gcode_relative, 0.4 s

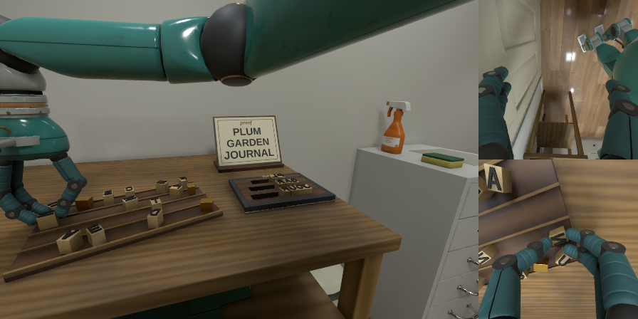R 591 -64 35, 1 1 -100, 51 86 1, 15, tips 0 -16 145, 12 18 147, -12 14 146. L 194 339 275, 1 0 -100, -50 -87 -1, 126, tips 0 75 145, 12 -74 147, -12 -74 147. Base. Head -46 16. Camera 169 -67 201, 67 -69 -27, -72 -70 0

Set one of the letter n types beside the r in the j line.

T1 G91 G1 X-7.6 Y-12.5 Z34.6 A0.4 B0.3 C2.1 S0.0
